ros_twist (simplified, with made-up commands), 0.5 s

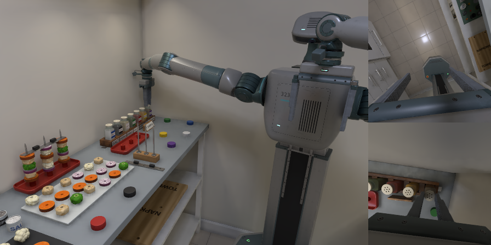R -22 -970 122, 0 0 -100, -96 -28 0, 35. L 349 94 329, 0 0 -100, 0 -100 0, 128. Base. Camera 1161 207 563, -76 -56 -32, -60 80 2

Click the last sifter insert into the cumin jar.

right_twist: {linear: {x: -0.001, y: -0.001, z: 0.001}, angular: {x: 0.00, y: 0.00, z: 0.00}}
right_gripper: {position: 0.050}
left_twist: {linear: {x: 0.000, y: 0.000, z: 0.000}, angular: {x: 0.00, y: 0.00, z: 0.00}}
left_gripper: {position: 0.128}
cmd_vel: {linear: {x: 0.000, y: 0.000}, angular: {z: 0.000}}
